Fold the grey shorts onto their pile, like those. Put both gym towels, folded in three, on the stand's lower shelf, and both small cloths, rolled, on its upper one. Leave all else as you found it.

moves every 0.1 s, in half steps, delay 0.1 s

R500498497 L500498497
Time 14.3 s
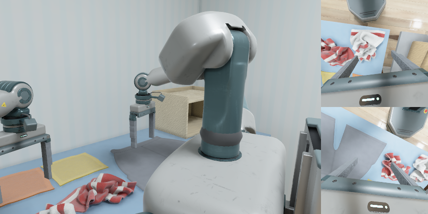C512 R481592485500600500451500413128e563504480 L404592394500600500451500413128e387544313

B502499497
B507496488
R501498498 B513491476
B519487465
B525483454
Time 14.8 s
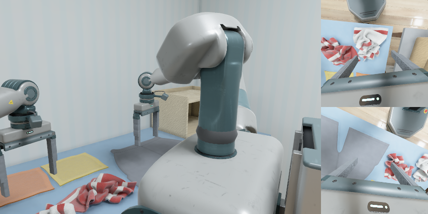C512 R486591491500600500447500415128e567504482 L405592404500600500447500415128e385544321

B531479445
B535475437
B537473430
L504498498 B539471425
B540470423
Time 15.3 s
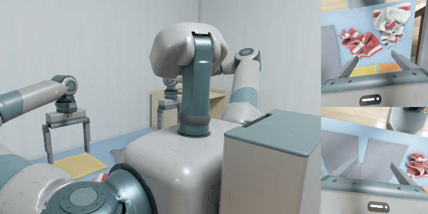C512 R516592519500600500429500430128e591504491 L417592452500600500429500430128e379544372

B541470423
B541471423
B539472426
B536474431
B533476438
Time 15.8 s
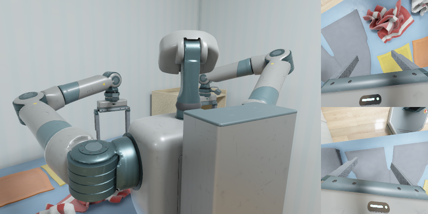C512 R561592542500600500412500453128e625504493 L447592506500600499412500453128e388544440

B529480446
B524484456
B518488466
B512492478
B506496490
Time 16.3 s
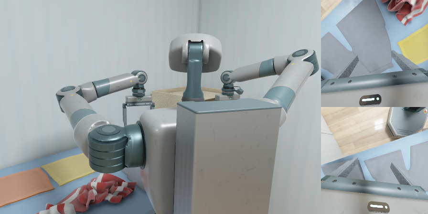C512 R590592549500600500405499469128e648504490 L473592533500600499405500469128e404544482

hold
hold
hold
hold
hold
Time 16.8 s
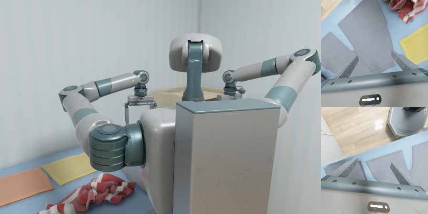C512 R592592549500600500405500469128e649504489 L474592534500600500405500470128e406544486

hold
hold
hold
hold
R501498498
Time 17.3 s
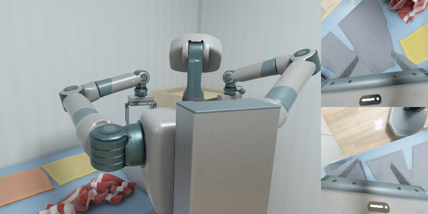C512 R592592549500600500405500469128e649504489 L474592534500600500405500470128e407544486

R504498498500502500500
R508498496500504503500
R513500493500506503500
R517500491501510506500
R522502489501512506500
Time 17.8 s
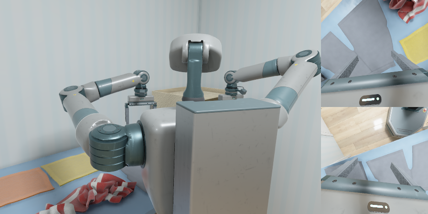C512 R594592549498600500404498472128e651505488 L474592534500600500405500470128e407544486

R524502489501514506500
R526504487499514507500
R527506486500516510500
R528510484498518512500e540534473
R529514482500520513500e541540471
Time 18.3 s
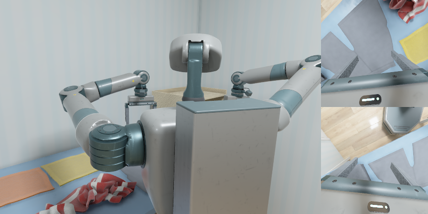C512 R599593547493600500402493482128e658510484 L474592534500600500405500470128e407544486

R529518480497520513500e542544470
R525522479498520516500
R520526478496520517500
R513530477496520517500
R507536475495520519500
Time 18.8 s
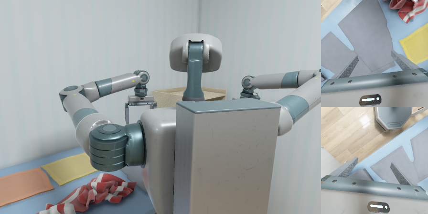C512 R604598543481598500402481496128e668521476 L474592534500600500405500470128e407544486

R497538475494520521500
R486542473491518524500
R474544474488518524500e527596491
R462546477488514524500e522602497
R449546477488512524500e515612507
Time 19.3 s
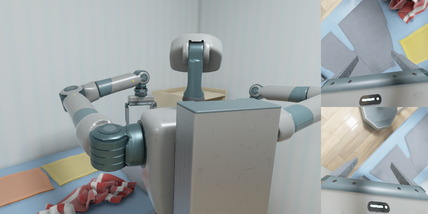C512 R603607539466594499407466511128e676539471 L474592534500600500405500470128e407544486

R436544477489510527500e509616515
R422540479489506527500
R408536478487502526500
R394532479487500526500e477632545
R382526478487496526500e465626554
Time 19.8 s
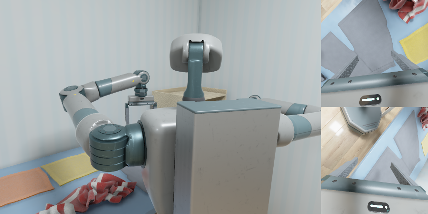C512 R588616535449586493415451520128e678562474 L474592534500600500405500470128e407544486

R371516479488494524500e454610563
R362506474487490523500e441608573
R354498471488486521500e428596583
R351488465491482518500e419586589
R348482460492478517500e408570596
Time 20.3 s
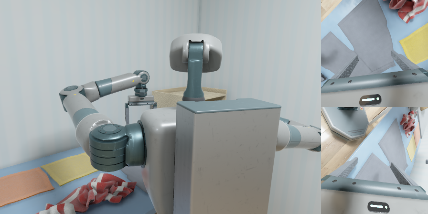C512 R561619530436575482423439520128e668585487 L474592534500600500405500470128e407544486

R348474453493476512500e399556601
R350468447495474509500e392542603
R354462440498474506500e385526603
R359460433500472503500e378512602
R367458427502470501500e373496598
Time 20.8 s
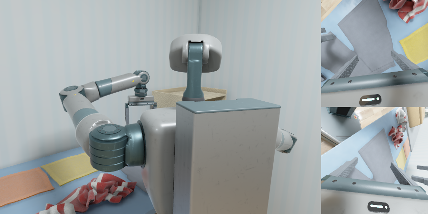C512 R530614521436569467425435509128e648596507 L474592534500600500405500470128e407544486

R374458420504470498500e368482594
R385460416507470495500e369470587
R395462414509470492500e365456582
R406466412513470490500e367444573
R419472412516472487500e366434565
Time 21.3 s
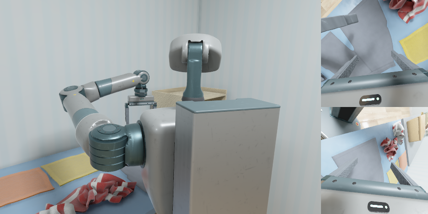C512 R507606506445572457423437492128e621592527 L474592534500600500405500470128e407544486

R429478413517474485500e369426554
R439484416520476485500e377420545
R450488419521476483500e379416536
R460494425522478482500e382410526
R470498432523480480500e388414518
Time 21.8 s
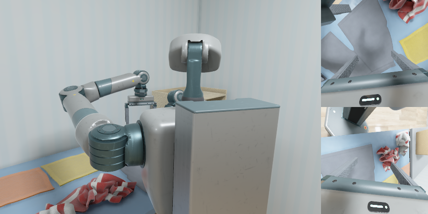C512 R491602487464584459420449468128e594577539 L474592534500600500405500470128e407544486

R476504440525482482500e394410510
R482508445525484482500e399416501
R489510453525484482500e408416496
R494510459525486482500e413418490
R497512465525488484500e420424485
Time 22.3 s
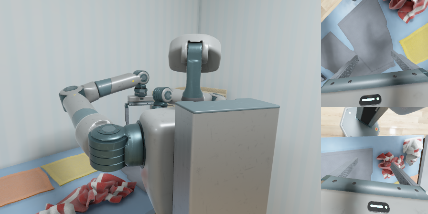C512 R487604476480594471420468450128e571558541 L474592534500600500405500470128e407544486

R501514470524490486500e430428482
R503514477524492486500e438432481
R505514484521494486500e445438479
R507512488520494488500e451446478
R507510491519494489500e455454479
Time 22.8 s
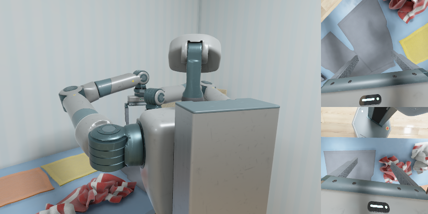C512 R487607471492599487421486441128e556542537 L474592534500600500405500470128e407544486

R506510492517496491500e461462482
R507508495513496493500e468470482
R507506495512498494500e476474486
R505504497509498495500e482478488
R505504497508498496500
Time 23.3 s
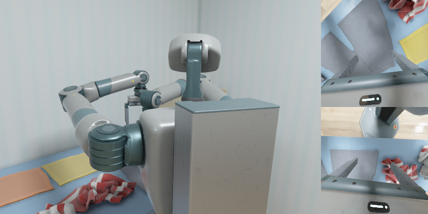C512 R488609470499600497422497438128e547533532 L474592534500600500405500470128e407544486

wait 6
R502498497
hold
hold
hold
R501506498500500500487 L478520518500492500487e489490491
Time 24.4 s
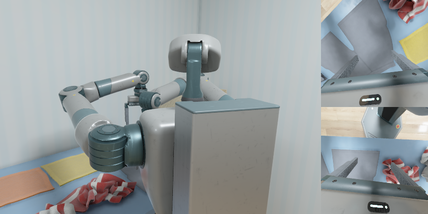C512 R489609469500600500422500437128e545531531 L474592534500600500405500470128e407544486

R501516498501500498473 L452540538501484498473e478498485
R501524498 L429558553501478498500
R500528497501500498487 L422564556501476498487
R500526497 L421566557501474498500
R502526497501500498487 L423564558503474500486
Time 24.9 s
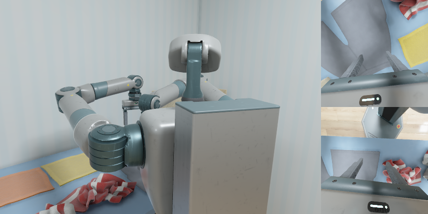C512 R488613469501600500422501437088e544533531 L464600541501600500408501460088e403546484

R502526497 L423564558503474500500
R502526497501500498485 L423562558503474500486
R500528497 L423564558503474500500
R500530497501500498490 L424566557503474500490
R500536497 L427570557503476500500
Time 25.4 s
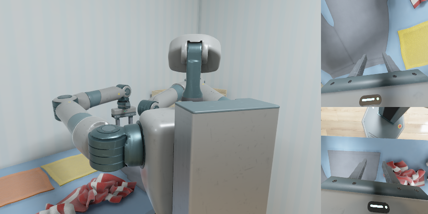C512 R488618469502600501422502437060e541536531 L448614554502600501418502443060e400554483

R500544497503500500500 L430574552503480500500
R500568497 L443582542503488500500
R501584496 L457588532
R501570496500500500500 L475566518
L488536508
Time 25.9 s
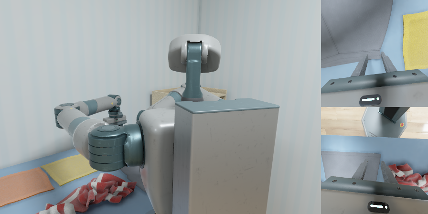C512 R488630469503600502422504437050e538544531 L434630564503600502425503434050e401563484

hold
hold
hold
hold
hold
